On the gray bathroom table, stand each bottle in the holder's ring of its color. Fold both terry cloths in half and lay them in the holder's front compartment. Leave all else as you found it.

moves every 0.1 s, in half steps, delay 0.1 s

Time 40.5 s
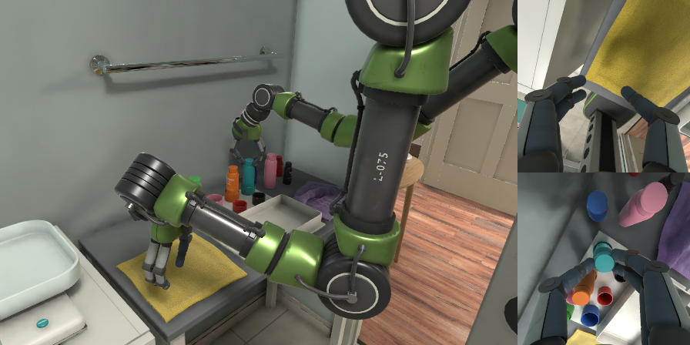C524 R496612524508597522599494490022t500479646i512519647m488518647e580564459 L463621396494600499534503594050t500534645i512467646m488467646e541585358

Rt500497500i500504500m500503500
Rt500496500i500505500m500504500
Rt500489500i500511500m500513500
hold
Ri500507500
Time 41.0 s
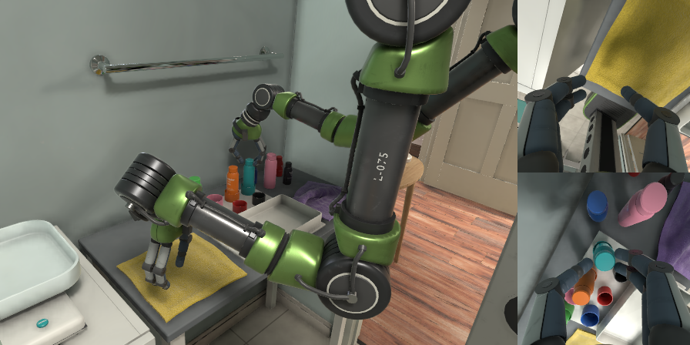C524 R496612524508597522599494490034t500474646i512525647m488524647e580564459 L463621396494600499534503594050t500534645i512467646m488467646e541585358

Rm500503499
hold
R503484500
R504468501
R511454508497502500500
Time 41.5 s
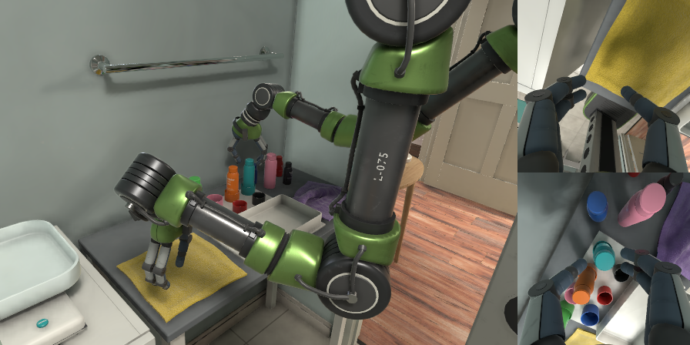C524 R496611524508597522599494490048t500467646i512532647m488532646e580564459 L463621396494600499534503594050t500534645i512467646m488467646e541585358

R525454520494504501500
R547468544492508501500
R570486567487512501500
R583496586484514501500
R590496594483514503500
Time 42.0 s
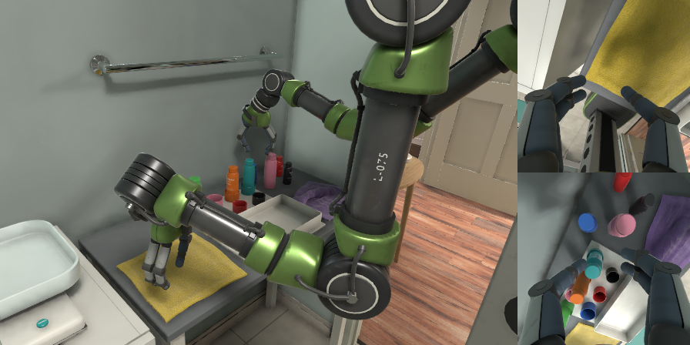C524 R505604532509598516599494485048t500467646i512532647m488532646e582564463 L463621396494600499534503594050t500534645i512467646m488467646e541585358

R594500589484514506500
R595510580484514506500
R591532555484512506500
R581550531485510504500
R557554509
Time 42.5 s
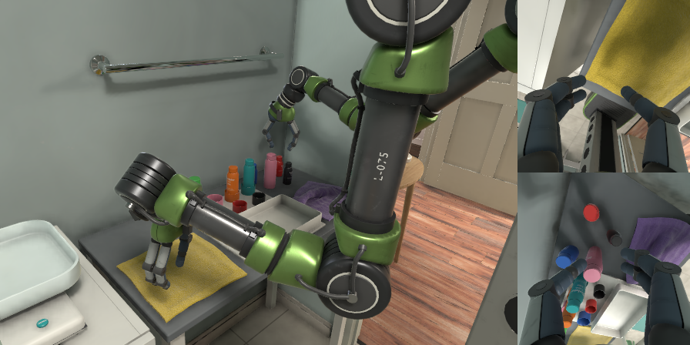C524 R525607549506600502597495476048t500467646i512532647m488532646e590562474 L463621396494600499534503594050t500534645i512467646m488467646e541585358

R533540502494504501500
R513522499
hold
hold
R501498498
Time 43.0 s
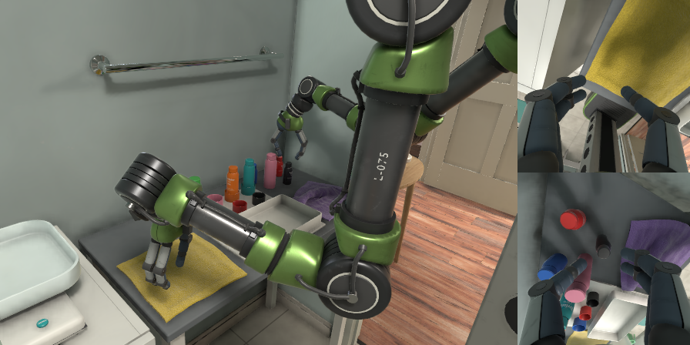C524 R531615550505600498596495473048t500467646i512532647m488532646e594564474 L463621396494600499534503594050t500534645i512467646m488467646e541585358

hold
R502500497t500504500i500496500m500496500
R501510498t500505500i500495500
R501522498t500505500i500495500m500496500
R503534500t500505500i500495500m500496500
R503540500t500505500i500495500m500496500
R503534500t500505500i500495500m500496500
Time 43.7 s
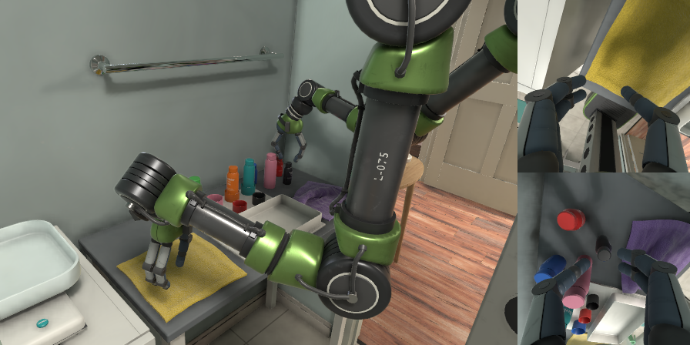C524 R531618550505600498596495473038t500472646i512526647m488528646e594564474 L463621396494600499534503594050t500534645i512467646m488467646e541585358

R501524498t500505500i500495500m500496500
R501512498t500505500i500495500m500496500
Rt500505500i500495500m500496500
Rt500505500i500495500m500496500
Rt500505500i500495500m500496500
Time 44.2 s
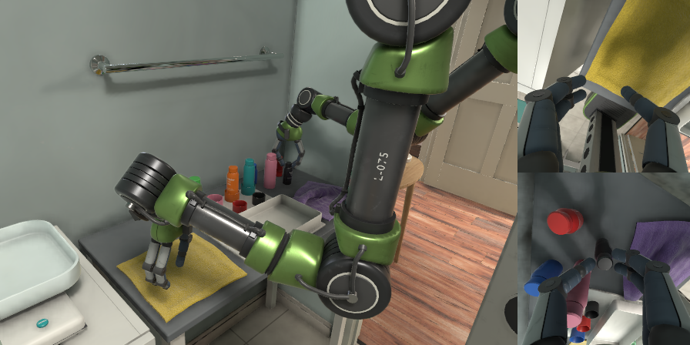C524 R531623550505600499596495473023t500480646i512519647m488522646e594564474 L463621396494600499534503594050t500534645i512467646m488467646e541585358

Rt500505500i500495500m500496500
Rt500500499i500499500m500496501
Rt500499499i500500499m500496500
R501496498m500495500
R501486498m500494500
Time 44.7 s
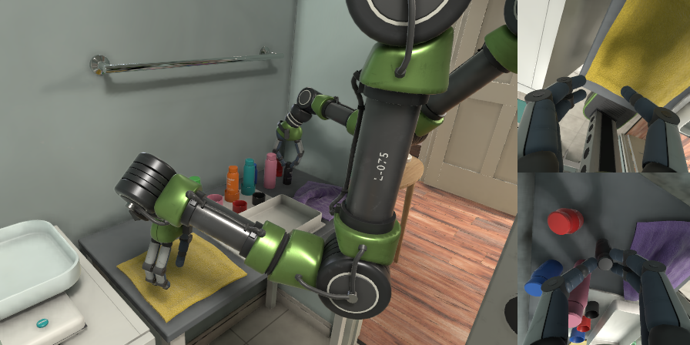C524 R531623550505600499596495473017t500482645i512517647m488516647e594564474 L463621396494600499534503594050t500534645i512467646m488467646e541585358

R502468497i500499500m500499500
R506444485502498501500t500505499i500497500m500498499
R511426471500494503500t500508497i500494498m500496497
R507424446499488504500
R499438426498484503500t500505498
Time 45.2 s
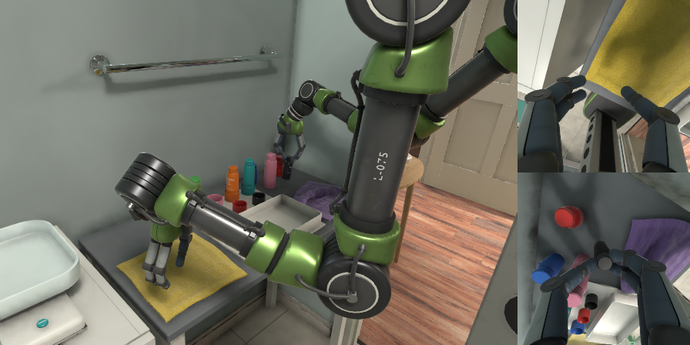C524 R531615548504600499597496475015t500483645i512516646m488514647e595566472 L463621396494600499534503594050t500534645i512467646m488467646e541585358

R476462409499482502500t500506498m500495498
R454484406498480499500m500494498
R434500406500478497500t500507498i500495498
R427506409500478497500
R425504409500478497500
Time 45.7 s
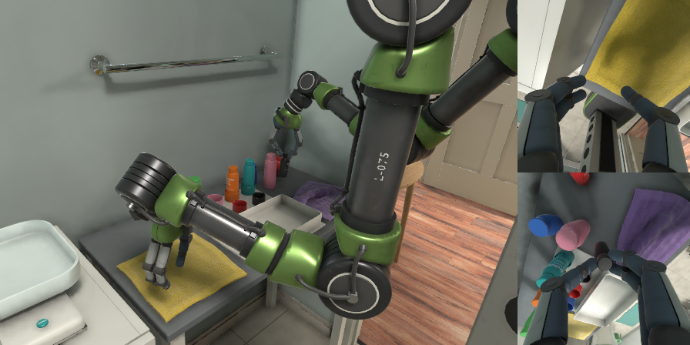C524 R523608527504600500599496490014t500483645i512515646m488514646e594571462 L463621396494600499534503594050t500534645i512467646m488467646e541585358

R426500411500478497500t500504499i500497499m500497499
R433498415500480497500
R443500425501482498500
R461506445500488500500
R477510467500492500500
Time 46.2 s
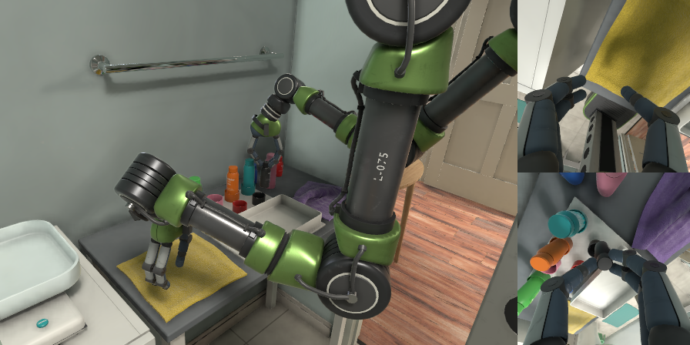C524 R509608511506600501600494504014t500483645i512515646m488514646e588570457 L463621396494600499534503594050t500534645i512467646m488467646e541585358

R492508484
hold
hold
hold
R503504500503500502500
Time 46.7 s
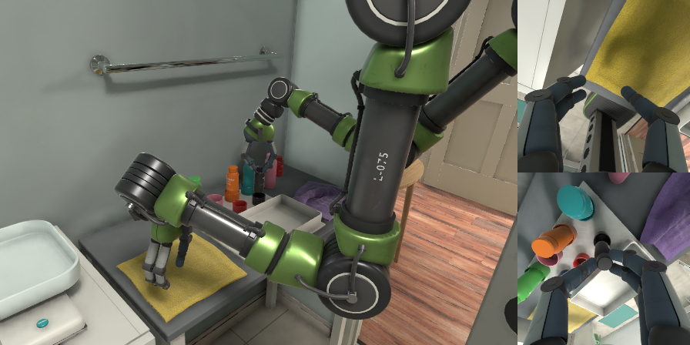C524 R505610506506600501599494508014t500483645i512515646m488514646e587570456 L463621396494600499534503594050t500534645i512467646m488467646e541585358

R503510500506500502500
R503518500509500501500
R503524500507500500500
R503530500
R502532501
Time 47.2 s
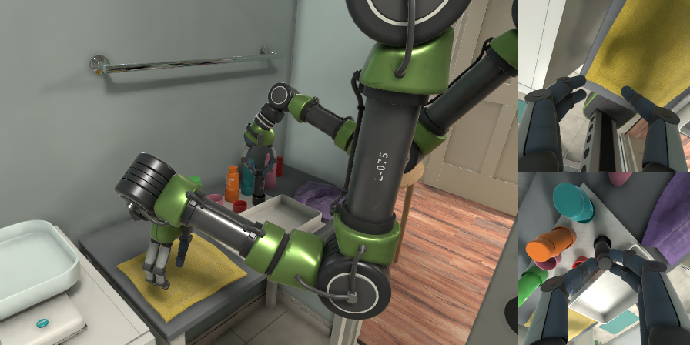C524 R505613506506600505600494508014t500483645i512515646m488514646e588571454 L463621396494600499534503594050t500534645i512467646m488467646e541585358

R503532500
R503530500502500501500
R503524500
R503516500
R503508500
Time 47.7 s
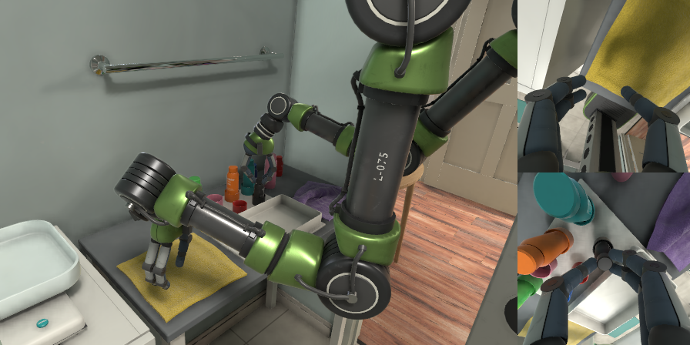C524 R506620507506600506600494508014t500483645i512515646m488514646e589572453 L463621396494600499534503594050t500534645i512467646m488467646e541585358

hold
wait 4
Rt500502499i500498500m500498500
Rt500500501i500499500m500499500
Rt500498500i500501500m500501500
Rt500497500i500503500m500503500
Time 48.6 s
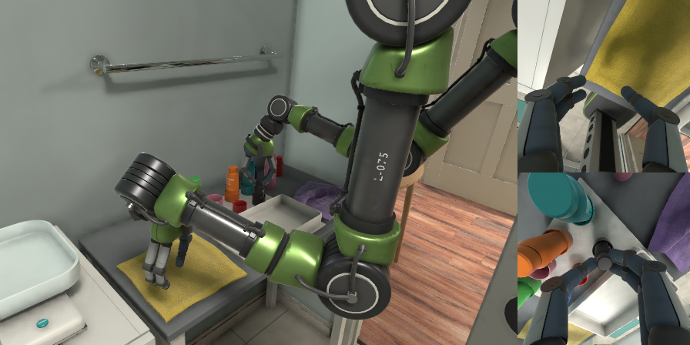C524 R506621507505600506600494508016t500482646i512516646m488515647e589572453 L463621396494600499534503594050t500534645i512467646m488467646e541585358

Rt500496500i500505500m500504500
Rt500493500i500508500m500510500
Rt500487500i500514500m500516500
Rt500488500i500512500
Ri500509500
